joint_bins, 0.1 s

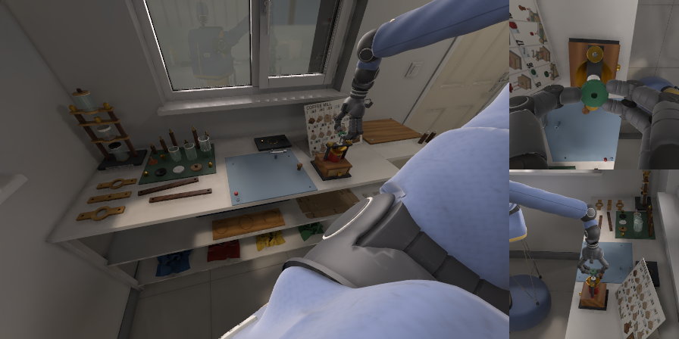R joints 16 129 -41 107 -60 30 -53, 387 -836 215, -1 1 -100, -86 52 1, 29, tips 0 -28 158, 15 25 159, -15 23 159. Torso joints 583. Base. Camera 116 -64 627, 57 -48 -66, -65 -76 0

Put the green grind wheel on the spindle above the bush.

128 127 128 128 128 128 128 25 128 128 128 128 128 128 128 128 128 128 128 128 128
